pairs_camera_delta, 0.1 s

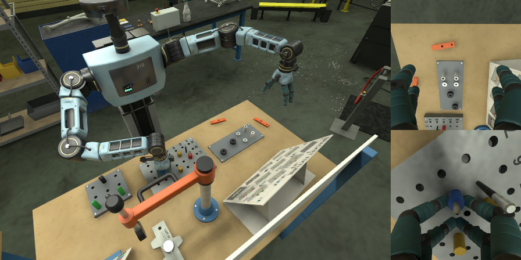R -141 195 931, 5 64 77, -6 -76 64, 15, tips 19 -16 130, 19 16 130, -19 6 128, -19 -5 128. L 395 -172 951, 5 67 74, 54 61 -58, 112, tips 19 66 131, 19 -66 131, -19 -66 131, -19 66 131. Base. Camera 862, -5 -67 -74

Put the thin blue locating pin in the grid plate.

R: position x=-1 y=-5 z=-5 grip=+1 thumb thumb_x=+0 thumb_y=-2 thumb_z=+0 index index_x=+0 index_y=+2 index_z=+0 middle middle_x=+0 middle_y=+2 middle_z=+0 ring ring_x=+0 ring_y=-2 ring_z=+0 | base forward=+0 left=+0 turn_left=+0.0
